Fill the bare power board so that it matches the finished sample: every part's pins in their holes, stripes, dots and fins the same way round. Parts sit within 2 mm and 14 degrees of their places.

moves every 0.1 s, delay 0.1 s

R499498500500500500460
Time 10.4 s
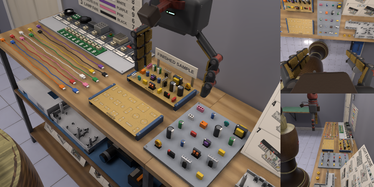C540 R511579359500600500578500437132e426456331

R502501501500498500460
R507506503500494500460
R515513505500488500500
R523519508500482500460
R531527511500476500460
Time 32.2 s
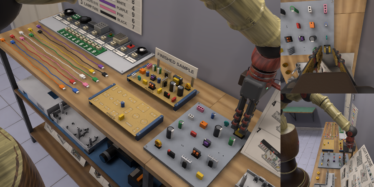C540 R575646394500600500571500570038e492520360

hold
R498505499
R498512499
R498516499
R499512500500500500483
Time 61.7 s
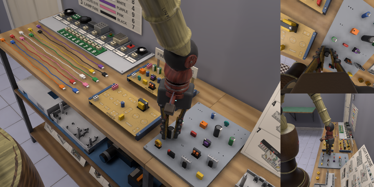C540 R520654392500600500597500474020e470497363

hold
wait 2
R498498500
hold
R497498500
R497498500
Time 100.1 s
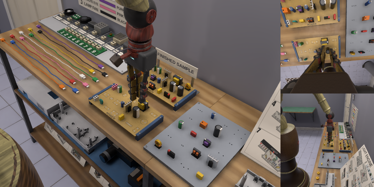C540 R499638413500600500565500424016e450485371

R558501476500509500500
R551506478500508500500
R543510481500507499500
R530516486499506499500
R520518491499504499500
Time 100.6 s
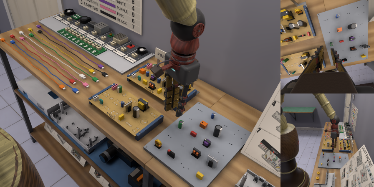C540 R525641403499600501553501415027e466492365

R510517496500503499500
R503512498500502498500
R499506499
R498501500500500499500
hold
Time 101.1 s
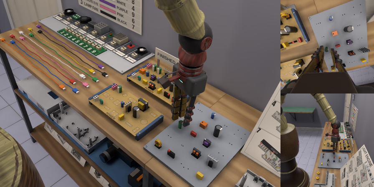C540 R530648401500600500550500413027e471499365

hold
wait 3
R497498500
hold
hold
R499498500
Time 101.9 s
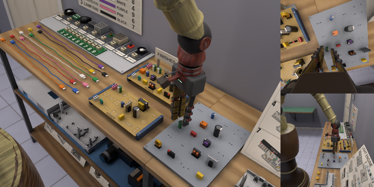C540 R529648401500600500550500413027e471498365

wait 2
R499505500
R499511500
R499514499
R500510500500500500474
R499507500
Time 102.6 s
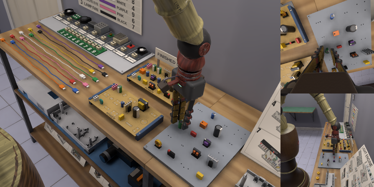C540 R529653401500600500550500413027e472501366

R499503500
hold
hold
hold
hold
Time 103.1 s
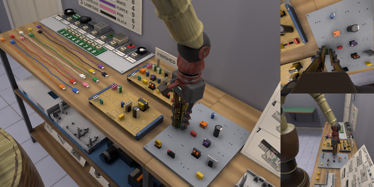C540 R529654401500600500550500413014e473503367

hold
hold
R499490500
R497481500500502500500
R492470505500514499500
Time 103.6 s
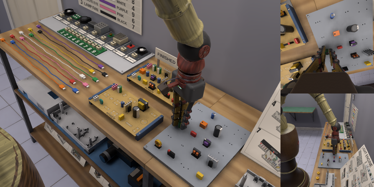C540 R529653401500600500550500413013e473502367

R483466512500527500500
R469466523500536500500
R457473533500541501500
R448483539499544501500
R445491542500545501500
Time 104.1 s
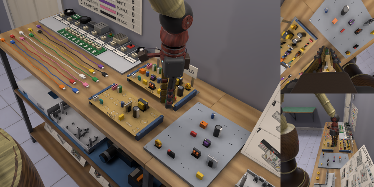C540 R516638412501600500498500400013e462491368

R445497541500544501500
R447500539501543500500
R453505535501539500500
R460509530501534501500
R470515522501529501500
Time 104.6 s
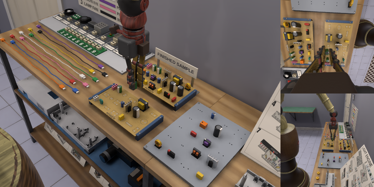C540 R490638432501600499432500427013e448488379

R480519514501525501500
R490518506501516501500
R497513501
R500506499
hold
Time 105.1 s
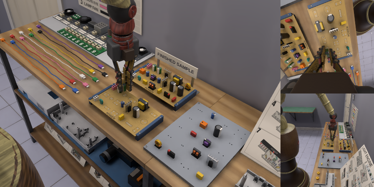C540 R483647438499600500413499450013e446494386

hold
hold
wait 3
R502499498
R502499497
hold
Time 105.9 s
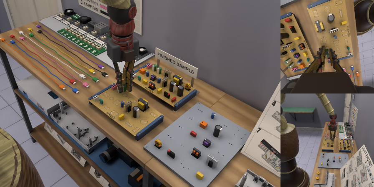C540 R483647438500600500413500450013e446494386

hold
hold
R500499499
R500501498
R500503498
R500505498
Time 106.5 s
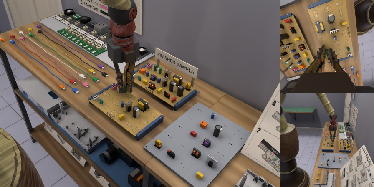C540 R484648437500600500413500450013e446495386

R500505499
R500504499
R500502499
R500502498
R500502498
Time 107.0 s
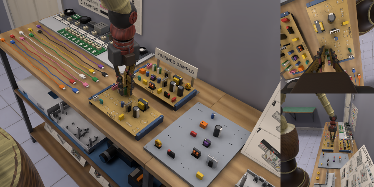C540 R484651437500600500413500450013e447496387

R500503499
hold
R500500499
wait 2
R500499499500500500510
R500498499500500500508
hold
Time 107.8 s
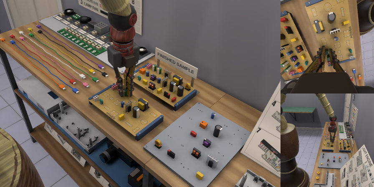C540 R484652437500600500413500450013e447497388

hold
hold
hold
hold
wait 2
R500490499
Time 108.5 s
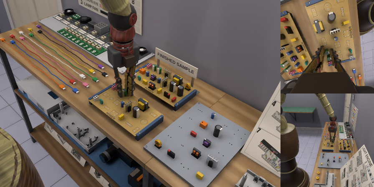C540 R483652437500600500413500450022e447497388

R501481498
R505471496
R510469491500499500500
R528477483500497500500
R544490473500495500511
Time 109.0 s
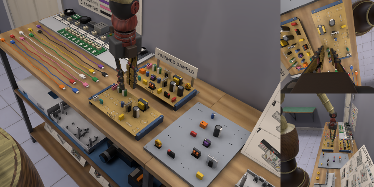C540 R486641436500600501414501449022e446491383

R556499466499495500500
R559499464500495500500
R558498464500494500500
R557498464500494500500
R557498464499494499500
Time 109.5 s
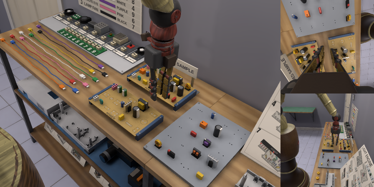C540 R514640419499600501419500441026e459493374

R558499464499494499500
R557499466500494499500
R554499467500495499500
R548499470500495499500
R541500474499496499500
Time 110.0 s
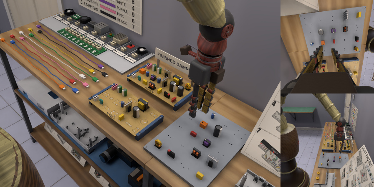C540 R543640401499600501425500434033e474499364

R531504480499497499500
R523507486499497498500
R513510492
R507508496500499499500
R501505498
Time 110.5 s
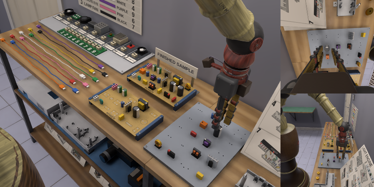C540 R556644393500600500429500430033e483506360

hold
hold
hold
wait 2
R497498501
hold
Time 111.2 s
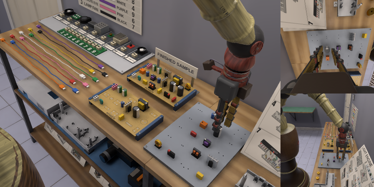C540 R557645393500600500429500430033e483508360

hold
hold
R499506500
R499515500
R498519500
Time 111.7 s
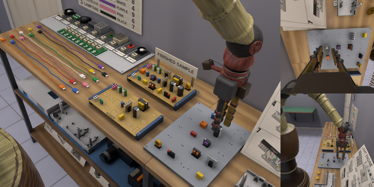C540 R556646393500600500429500430033e483508360

R499516500500499500481
R499509500
R498505499
R498501499
hold
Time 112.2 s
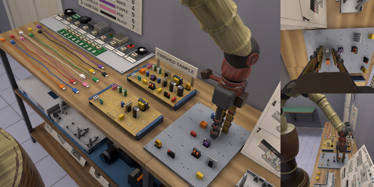C540 R557654393499600500429500429032e486513361

hold
hold
hold
hold
R498491500500500499490
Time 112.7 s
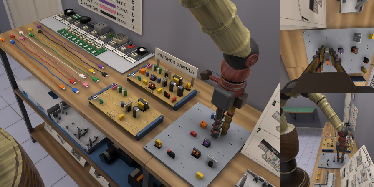C540 R556654393500600500429500429020e486513361

R497483500500497499500
R492476502500480500500
R484476503500461501500
R477481504500453500500
R473486505500455500500
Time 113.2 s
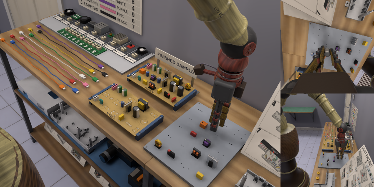C540 R552646394500600500458500409020e482507360

R471491506500457500500
R470493506500457501500
R470496505500457501500
R470496506500457501500
R470498506500457500500
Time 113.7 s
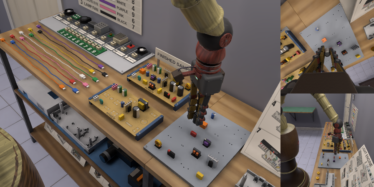C540 R538643397500600500533500406020e474499362

R469498506500457500500
R469498506500457500500
R469498506500457501500
R470498506500457501500
R470498506500457500500
